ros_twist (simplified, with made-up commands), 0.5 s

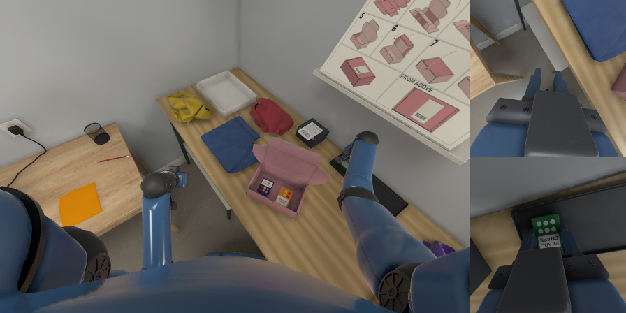R 626 -512 20, 15 -22 -97, -81 -58 1, 49. L 430 250 134, 57 0 -82, 0 -100 0, 28. Base. Camera 100 7 799, 55 5 -83, 9 -100 0

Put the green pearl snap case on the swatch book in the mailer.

right_twist: {linear: {x: -0.007, y: 0.004, z: 0.063}, angular: {x: -0.01, y: -0.03, z: 0.01}}
right_gripper: {position: 0.039}
left_twist: {linear: {x: 0.000, y: 0.000, z: 0.000}, angular: {x: 0.00, y: 0.00, z: 0.00}}
left_gripper: {position: 0.028}
cmd_vel: {linear: {x: 0.000, y: 0.000}, angular: {z: 0.000}}
